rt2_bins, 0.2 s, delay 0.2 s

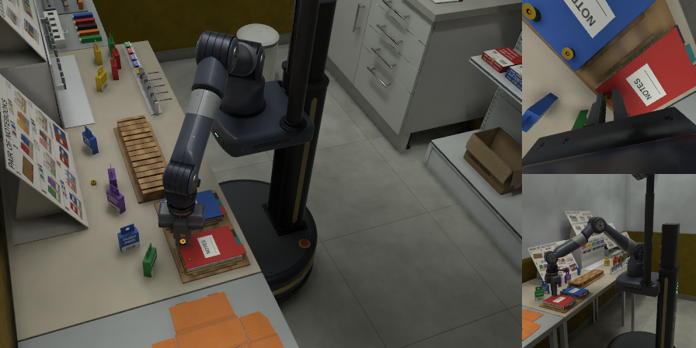R 407 491 46, 0 0 -100, -92 38 0, 15. Base. Camera 652 1420 1182, -32 -66 -68, -92 38 7

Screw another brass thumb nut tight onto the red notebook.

0 128 128 128 128 128 127 198 128 128 128
